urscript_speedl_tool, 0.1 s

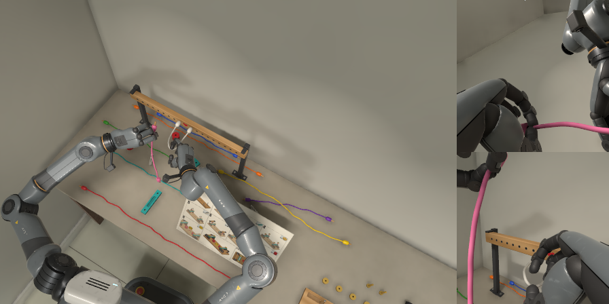R -136 1175 586, -55 72 43, 25 -34 90, 7, tips 17 30 108, 25 62 109, 6 44 75, -13 40 67. L -182 1024 589, 70 30 64, -62 70 35, 0, tips 17 -38 107, 24 -51 108, 6 -45 63, -14 -43 56. Base. Camera 1465, 6 89 45, 100 -7 0

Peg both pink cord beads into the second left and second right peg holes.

speedl(in_tool([0.027, -0.119, 0.045, 0.25, 0.24, 0.60]), a=5) # right
rq_move(237) # right
set_thumb([0.000, 0.000, 0.000]) # right
set_index([0.000, 0.000, 0.000]) # right
set_middle([0.000, 0.000, 0.000]) # right
set_ring([0.000, 0.000, 0.000]) # right
speedl(in_tool([-0.040, -0.010, -0.033, 0.07, 0.04, 0.06]), a=5) # left
rq_move(254) # left
set_thumb([0.000, 0.000, 0.000]) # left
set_index([0.000, 0.000, 0.000]) # left
set_middle([0.000, 0.000, 0.000]) # left
set_ring([0.000, 0.000, 0.000]) # left
set_base([0.000, 0.000, 0.00])
